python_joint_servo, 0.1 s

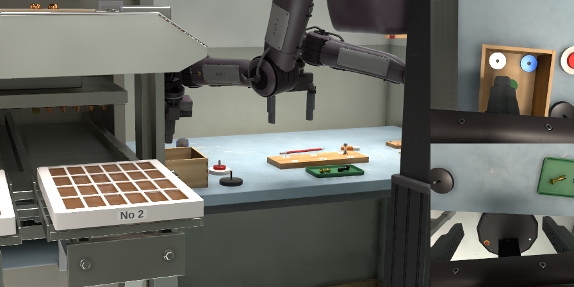R joints 11 -6 -33 93 5 -105 29, 443 9 962, 0 0 -100, 0 -100 0, 110. L joints 21 -3 16 72 7 -76 -32, 607 299 900, 29 -5 -96, -17 -98 0, 0. Torso joints 885. Camera -1182 1053 1272, 88 -44 -20, -45 -89 0
right.servo_j([0.195, -0.099, -0.584, 1.619, 0.092, -1.837, 0.501])
right.gripper.move(0.110)
left.servo_j([0.367, -0.059, 0.286, 1.262, 0.116, -1.322, -0.562])
left.gripper.move(0.000)
torso.move(0.885)

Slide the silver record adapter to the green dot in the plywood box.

left.servo_j([0.372, -0.058, 0.287, 1.245, 0.115, -1.312, -0.561])
